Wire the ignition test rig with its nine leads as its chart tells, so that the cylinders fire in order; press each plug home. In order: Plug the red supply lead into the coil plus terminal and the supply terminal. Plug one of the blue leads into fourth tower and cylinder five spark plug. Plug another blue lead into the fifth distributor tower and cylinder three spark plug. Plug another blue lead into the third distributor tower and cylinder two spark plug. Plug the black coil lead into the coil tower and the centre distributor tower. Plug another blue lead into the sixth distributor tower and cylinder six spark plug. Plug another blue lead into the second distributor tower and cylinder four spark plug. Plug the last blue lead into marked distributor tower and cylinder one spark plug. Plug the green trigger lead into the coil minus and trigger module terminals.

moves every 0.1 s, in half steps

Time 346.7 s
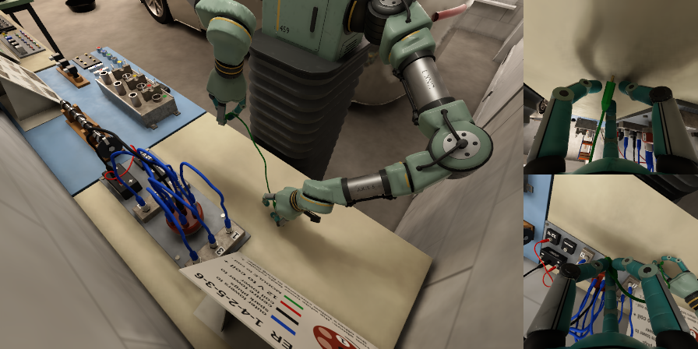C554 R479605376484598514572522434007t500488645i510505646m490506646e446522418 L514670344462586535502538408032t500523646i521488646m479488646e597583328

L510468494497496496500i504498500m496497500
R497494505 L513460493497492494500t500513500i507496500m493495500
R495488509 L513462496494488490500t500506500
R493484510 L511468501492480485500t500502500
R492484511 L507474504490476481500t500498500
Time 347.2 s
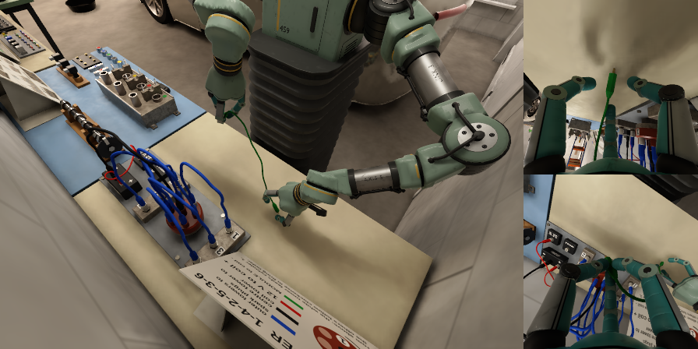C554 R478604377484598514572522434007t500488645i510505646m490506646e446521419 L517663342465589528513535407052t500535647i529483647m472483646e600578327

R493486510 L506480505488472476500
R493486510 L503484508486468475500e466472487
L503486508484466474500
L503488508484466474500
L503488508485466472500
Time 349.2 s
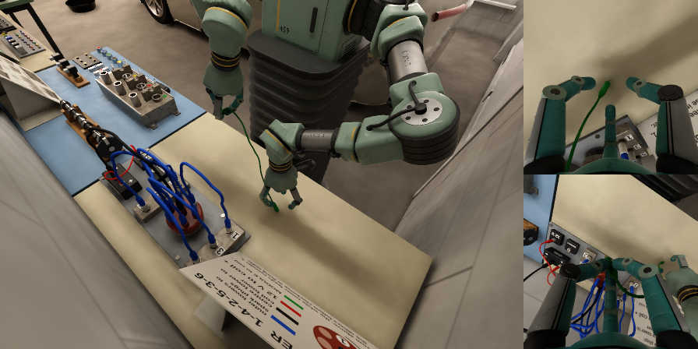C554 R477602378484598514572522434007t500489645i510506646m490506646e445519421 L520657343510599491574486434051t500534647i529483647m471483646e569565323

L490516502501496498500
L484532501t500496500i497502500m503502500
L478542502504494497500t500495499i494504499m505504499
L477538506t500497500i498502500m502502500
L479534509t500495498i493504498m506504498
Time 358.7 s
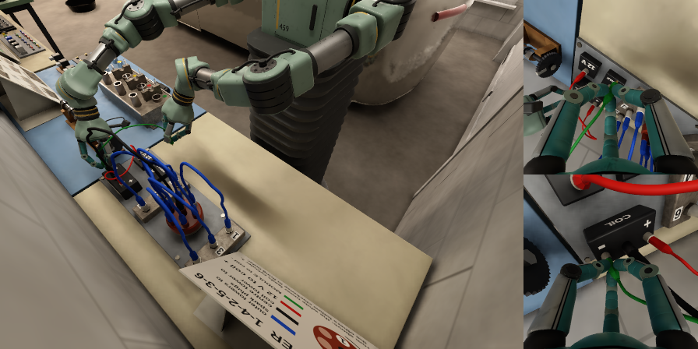C554 R379651372502592460501460408007t500491645i510508646m490508645e415575451 L429643394457589486585546526007t500511645i510494646m489493646e507571359

Ri477485484m522485485
R505518503
hold
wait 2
R505510503
R505504503
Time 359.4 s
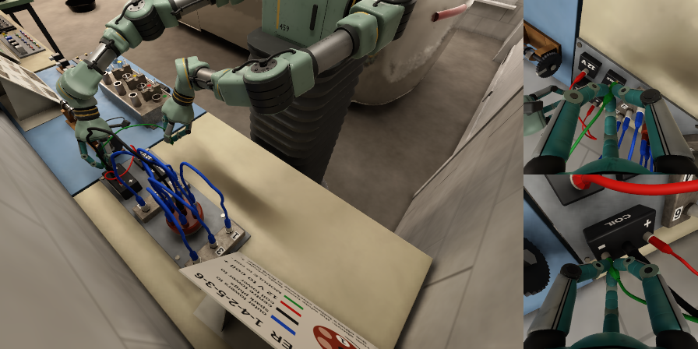C554 R379651372502591460501460409007t500491645i510507646m490508645e416576451 L429643394457589486585546526007t500511645i510494646m489493646e507571360

R505496503
R505490503
R505490503
hold
R505496503
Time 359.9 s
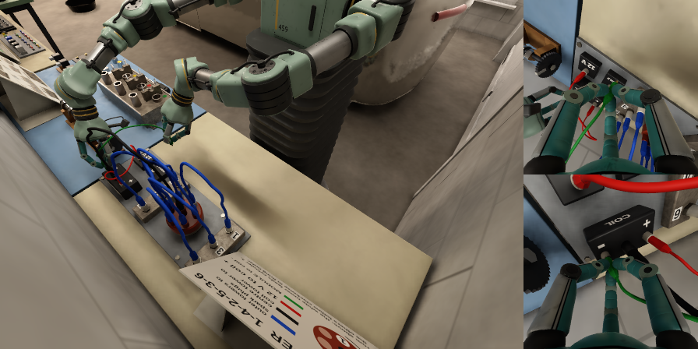C554 R378651372503592461501461408007t500489645i511506646m490506646e415575452 L429643393457589486585545527007t500511645i510494646m489493646e507571359

R505502503t500513493i482490489m517490489
Rt500504498i493497497m506497497
Rt500499500i501500500m499500500
Rt500498500i502501500m498501500
Rt500497500i503501500m498501500
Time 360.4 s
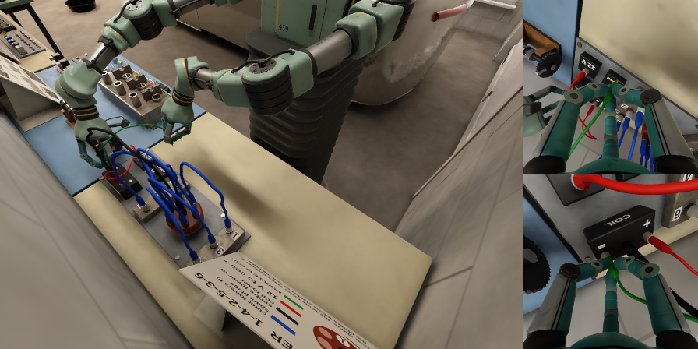C554 R378651372503592460501460408011t500488646i512507647m488508646e415575452 L429643393457589486585546526007t500511645i510494646m489493646e507571359

Rt500496500i503501500m497501500
Rt500494501i505503500m495502500
Rt500495501 Lt500486493i475508484
Rt500496500
Rt500498500i501501500
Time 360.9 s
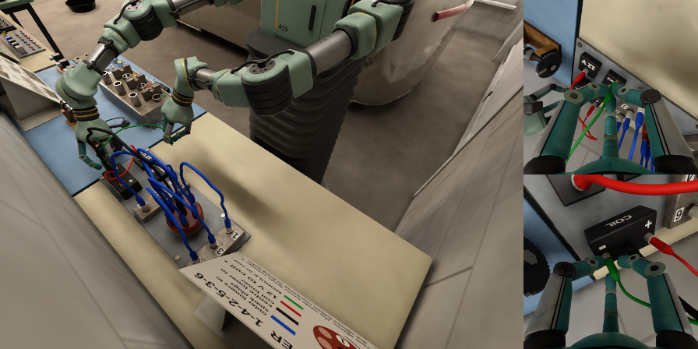C554 R379652372503592461501461408023t500481646i518510647m483510646e415575452 L429643393457589486585545526007t500511646i510494646m489493646e507571359

R505494503
R505480507e496488500
R505462516m499500500e487474516 L503498499500498500500
R503446529t500499500e480464535 L502498488499492502500
R502440544e477460549 L501496473501486503500
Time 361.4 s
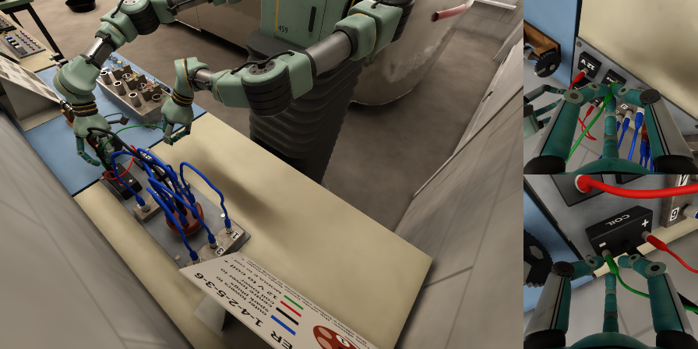C554 R379647374503592461501461408025t500480646i518510647m482510646e413571455 L429643393457589486585545528007t500511646i510494646m489493646e507571359

R506440562 L499498463500482504500
R516446578 L496500460500482504500
R530454593 L491502461500484504500
R546464601 L485506465498488504500
R564474606 L480508469498490504500
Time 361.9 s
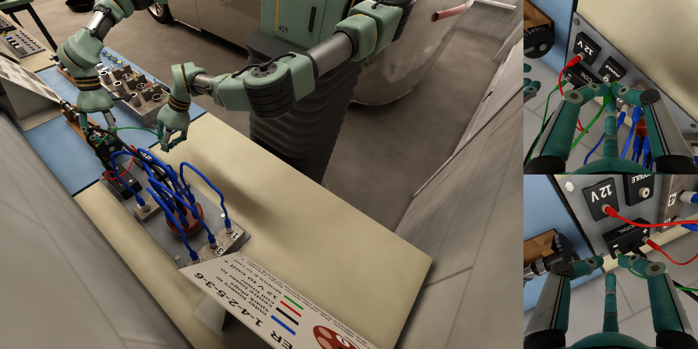C554 R382637390502592460501460408025t500479646i518510647m482510646e407562476 L427644385456588481580548537007t500511646i510494646m489493646e508572358

R578482606 L478510473499492502500
R583488600501496498500e503480610 L475512474501494503500
R581490590498490499500e507484594 L475514475501496503500
R573492577498482499500e511492578 L473514479
R562492562496474498500 L474514482499498502500
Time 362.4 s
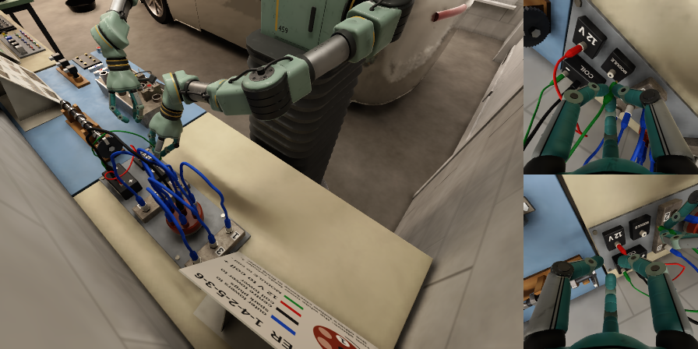C554 R397635411504591460505460409025t500479646i518510647m482510646e408557500 L421647379456587479577549541007t500511646i510494646m489493646e507575361

R548490546496466498500 L474514484
R540490537496460498500 L478514486
R533490527496454500500 L481514490
R532492526494452499500 L485512490
R531492523494452499500 L488512494
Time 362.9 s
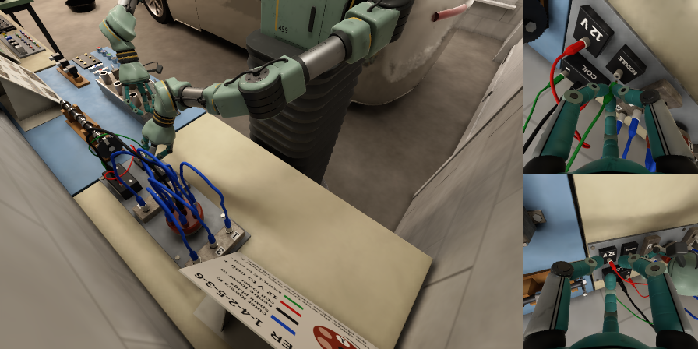C554 R406634418516590460530457415025t500479646i518510647m482510646e410559508 L415651376456587478577549541007t500511646i510494646m489493646e505579365

R529490522494456499500 L491508495
R521492516496468500500 L495504497
R513494509
L503498499
hold
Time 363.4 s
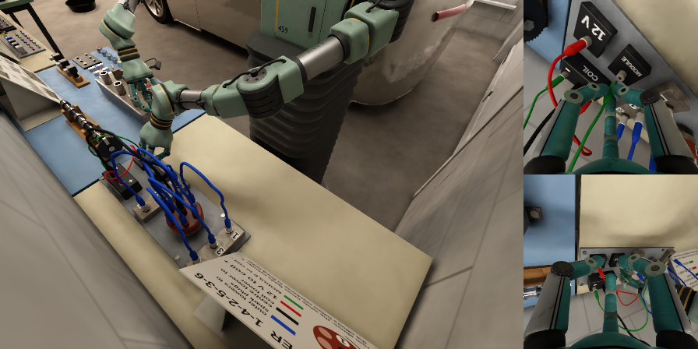C554 R409633422525589461547454425025t500479646i518510647m482510646e410560510 L413652376456587478577549541007t500511646i510494646m489493646e504580367

hold
hold
hold
R503498499
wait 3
L504500500499506497500
L506504501497512494500
L506506501
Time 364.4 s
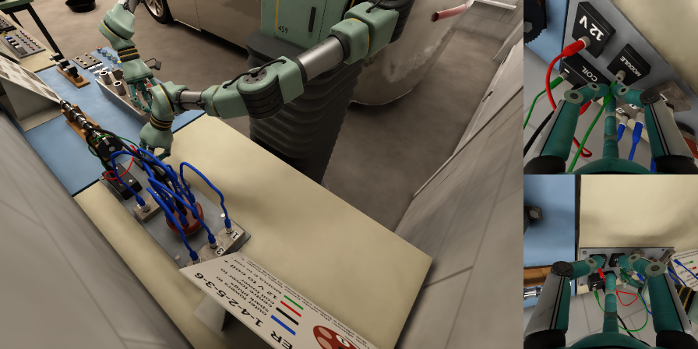C554 R409633421525589461547454424025t500479646i518510647m482510646e410560510 L414653375457588479579548538007t500511646i510494646m489493646e504580368

L506508501
L504508500
L504508500
L504508502
L504508500
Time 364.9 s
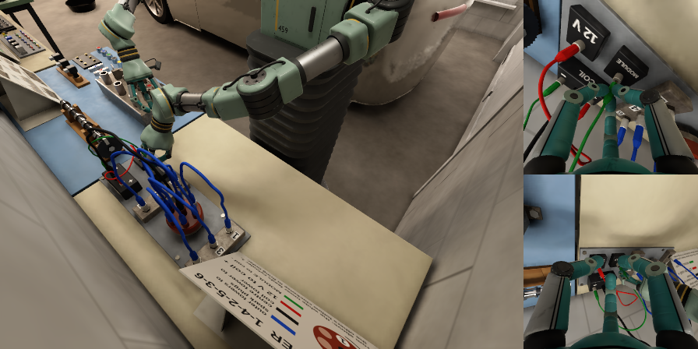C554 R409633421525589461547454424025t500479646i518510647m482510646e410560510 L414655375457588479580548536007t500511646i510494646m489493646e504581368

hold
hold
hold
L504508500
L504514500
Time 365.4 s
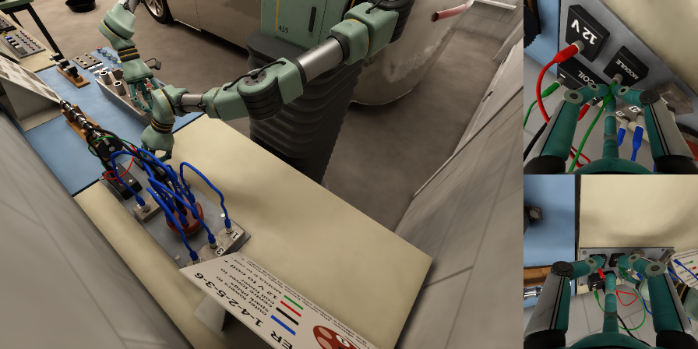C554 R409633421525589461547454424025t500479646i518510647m482510646e410560510 L414655375457588479580548536007t500510646i509493646m489493646e504582369

L504518500
L506522501
L506526501
L506528501
hold
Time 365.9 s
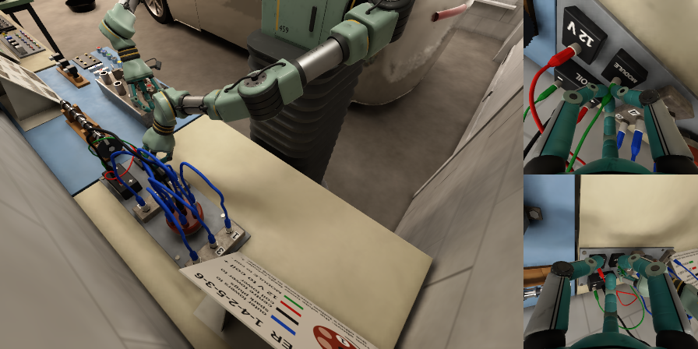C554 R410633421524589461547454424025t500479646i518510647m482510646e410560510 L414657376457588479580548536007t500509645i509492646m489491646e504584370

Lt500486491i478515484m522515484
hold
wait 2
L505510498
L505504498
L505496498e496492503
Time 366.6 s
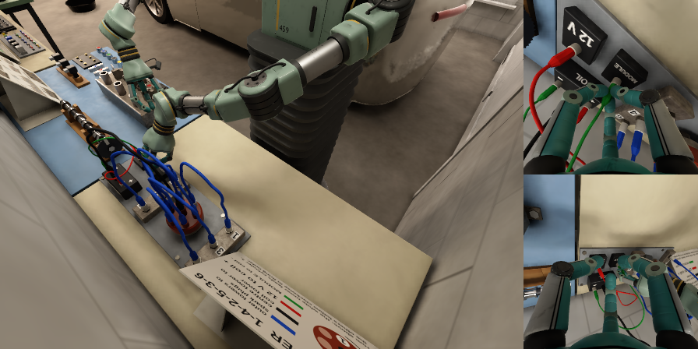C554 R410633421524589461547454424025t500479646i518510647m482510646e410560510 L414657376457588479580548536007t500508644i509493646m488492645e504584370

L505492498
L505490498
hold
L506498501t500484491m522512486
L506504501t500488493i483509489m517509490
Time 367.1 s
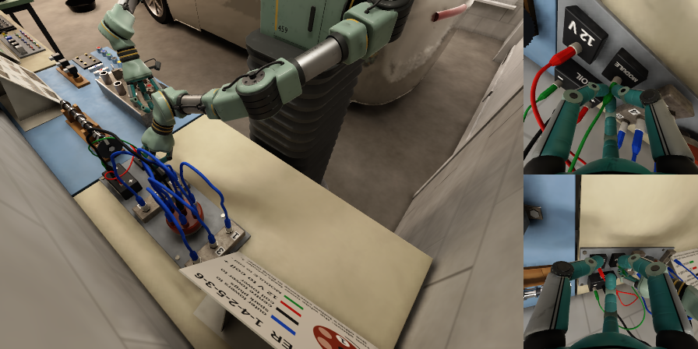C554 R409633421525589461547454424025t500479646i518510647m482510646e410559510 L414657376457588479580547536007t500510645i510494646m488493645e504582369

Lt500496498i494503497m506503497
Lt500501500i501500500m499500500
Lt500502500i502500500m498500500
Lt500504500i502499500m497499500
Lt500505500i503499500m497499500
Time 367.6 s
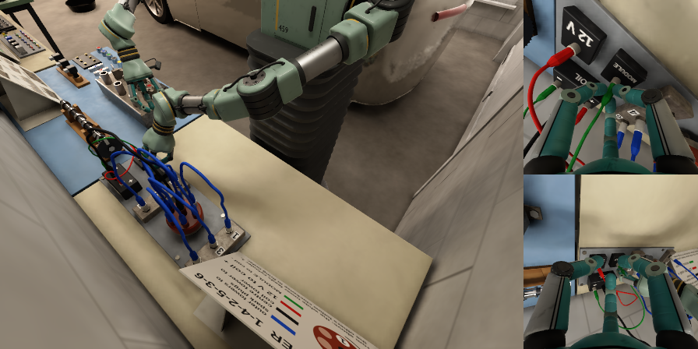C554 R409633421525589461547454424025t500479646i518510647m482510646e410559510 L414658376457588479580547536013t500512645i512492646m486492646e504583370

Lt500507501i505497500m496498500
Lm498499500
Lt500504501
Lm499500501
L504494500
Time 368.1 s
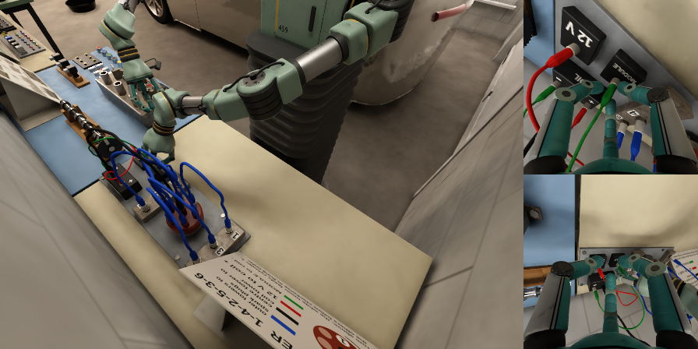C554 R409633421524589461547454424025t500479646i518510647m482510646e410559510 L414658376457588479580547536024t500520646i517489646m483490646e504583370

L510480503
L517464507
L528448512
L540442519
R511496508 L556442527
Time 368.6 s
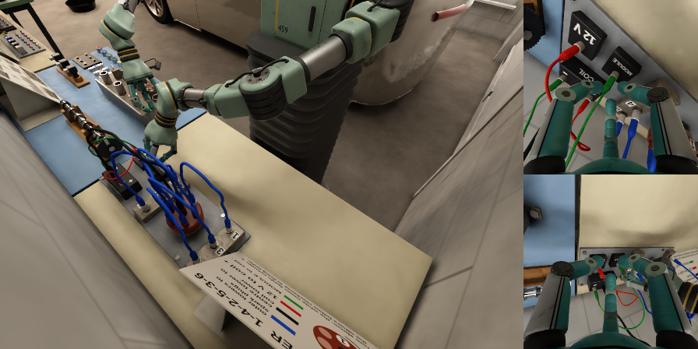C554 R409633421525589461547454424025t500479646i518510647m482510646e410559510 L418650378457588479580548536025t500520646i517489646m482490647e506578364

R518496518 L573444538
R525498526 L589450549e523456456
R526498527 L603456558e520452461
R528498528 L610464567e515456472
R526496527 L613470573e509466482
